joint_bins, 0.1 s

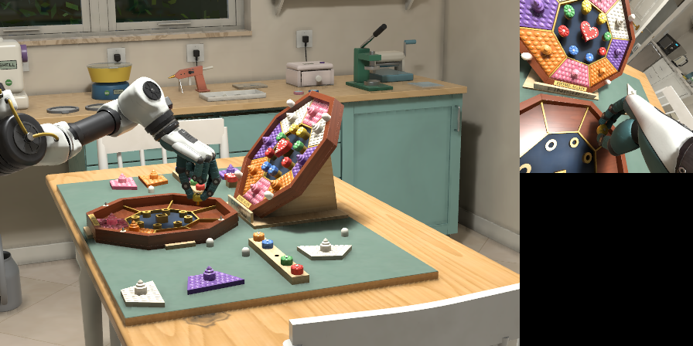R joints 3 21 94 -14 -84 70, 408 -447 876, 0 0 -100, 36 -93 0, 14, tips 15 31 124, 24 60 126, 6 61 125, -10 43 56, -22 42 51. Torso joints 446. Base. Camera -989 -1455 1331, 83 51 -24, 52 -85 -2

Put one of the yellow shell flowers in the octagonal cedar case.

130 121 121 121 133 129 0 128 128 128 128 128 128 128 128 128 128 128 128 128 128 128 128 128 128 128
